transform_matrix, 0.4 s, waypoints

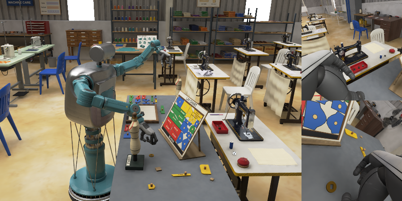R 596 -358 82, 0 2 -100, 94 -34 -1, 28, tips 16 17 107, 16 75 107, 6 44 74. L 498 347 410, 11 -55 -83, -98 -20 0, 19, tips 15 -23 124, 16 -71 125, 7 -43 74. Base. Camera 1057 -1702 854, -30 89 -33, 95 32 1
right matrix: 0.340 0.941 0.002 0.596 0.940 -0.340 0.020 -0.358 0.019 -0.005 -1.000 0.082; gripper: 0.028; thumb: 0.016 0.017 0.107; index: 0.016 0.075 0.107; middle: 0.006 0.044 0.074
left matrix: 0.170 -0.979 0.113 0.498 -0.808 -0.204 -0.553 0.347 0.564 0.002 -0.826 0.410; gripper: 0.019; thumb: 0.015 -0.023 0.124; index: 0.016 -0.071 0.125; middle: 0.007 -0.043 0.074
base: 0.000 0.000 0.000

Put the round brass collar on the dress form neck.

right matrix: 0.321 0.947 -0.005 0.605 0.947 -0.321 -0.002 -0.376 -0.003 -0.004 -1.000 0.038; gripper: 0.027; thumb: 0.016 0.018 0.107; index: 0.016 0.076 0.108; middle: 0.006 0.044 0.075
left matrix: 0.164 -0.981 0.108 0.498 -0.807 -0.196 -0.558 0.347 0.568 0.005 -0.823 0.410; index: 0.016 -0.070 0.125
